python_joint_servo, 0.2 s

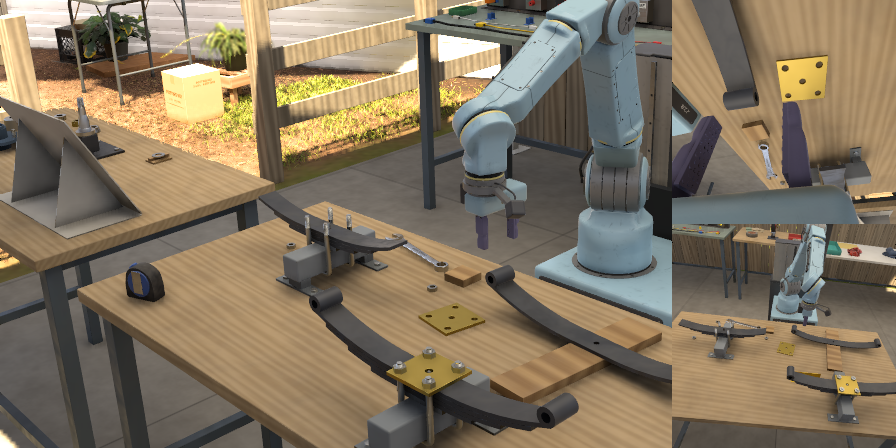R joints -30 21 -28 103 -8 69 73, 518 71 167, 0 0 -100, 100 -7 0, 56. Torso joints 475. Camera 1645 1115 824, -57 -73 -37, -77 64 -7
arm.servo_j([-0.525, 0.360, -0.483, 1.801, -0.133, 1.202, 1.274])
arm.gripper.move(0.056)
torso.move(0.475)

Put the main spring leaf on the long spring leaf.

arm.servo_j([-0.627, 0.363, -0.467, 1.791, -0.141, 1.204, 1.401])
